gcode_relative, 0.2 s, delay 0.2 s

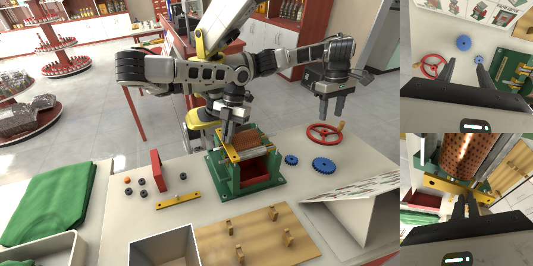R 333 -46 222, 23 -25 -94, 74 67 0, 9. L 344 327 233, 20 1 -98, 4 -100 0, 50. Base. Camera 809 -192 661, -77 10 -63, 21 97 -11

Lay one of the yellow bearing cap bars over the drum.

T1 G91 G1 X0.3 Y0.5 Z-4.3 A-0.5 B-0.3 C0.4 S0.0
